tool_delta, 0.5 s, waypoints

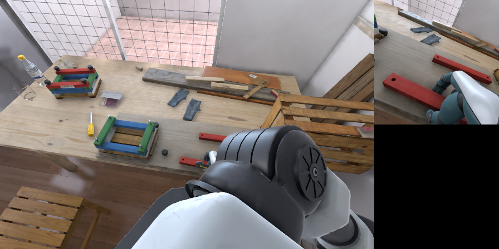R 89 753 310, -30 95 6, 21 0 98, 41, tips 15 19 124, 23 74 125, 6 75 125, -10 40 66, -21 39 60. Base. Head -51 54. Camera 793, 0 81 59, 100 0 0

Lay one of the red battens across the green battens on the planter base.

R501501501500500500490t500506500i500496500m500495500r500500500l500500500 B500500500
